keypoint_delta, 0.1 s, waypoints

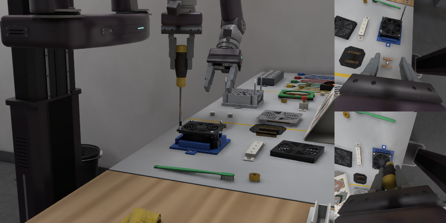R 34 131 1049, -1 100 0, -100 -1 6, 30. L 148 221 1239, -26 74 -62, -92 1 40, 55. Base. Camera 1163, 0 23 97, 100 0 0

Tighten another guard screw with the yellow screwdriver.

R500502500465499489536500512 L499500499500501501500501501 B500500500
